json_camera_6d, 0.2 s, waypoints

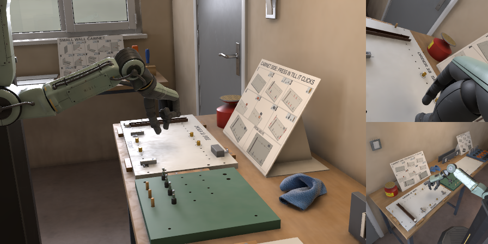R -65 14 1294, 9 93 35, 60 -33 73, 8, tips 20 37 149, 21 75 150, 8 53 90, -13 48 80. Base. Camera 457, -4 -96 -28
{"arm": {"position": [-0.065, 0.014, 1.294], "rotation": [-0.794, -0.151, 0.589, 0.602, -0.331, 0.727], "gripper": 0.008, "thumb": [0.020, 0.037, 0.149], "index": [0.021, 0.075, 0.150], "middle": [0.008, 0.053, 0.090], "ring": [-0.013, 0.048, 0.080]}, "base": [0.000, 0.000, 0.000]}

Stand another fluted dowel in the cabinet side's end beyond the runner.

{"arm": {"position": [-0.070, 0.030, 1.245], "rotation": [-0.794, -0.149, 0.590, 0.603, -0.320, 0.731], "gripper": 0.008, "thumb": [0.020, 0.037, 0.149], "index": [0.021, 0.075, 0.150], "middle": [0.008, 0.053, 0.090], "ring": [-0.013, 0.049, 0.079]}, "base": [0.000, 0.000, 0.000]}
